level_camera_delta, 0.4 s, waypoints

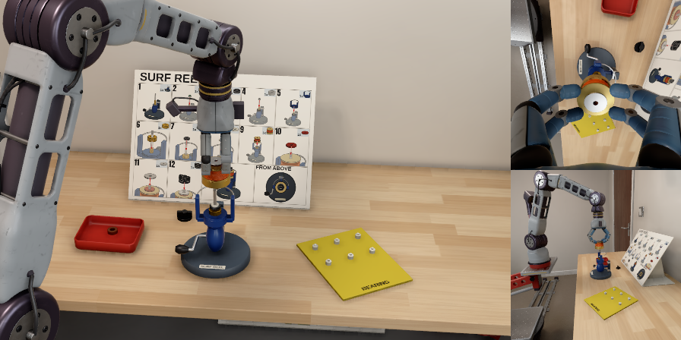R -67 730 1287, -1 100 0, -5 0 100, 37, tips 19 -27 130, 18 26 130, -18 26 130, -18 -26 130. Camera 952, 1 50 87, 100 -1 0

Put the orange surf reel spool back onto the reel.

R497503503500499500485t500502499i500496499m500496499r500504499
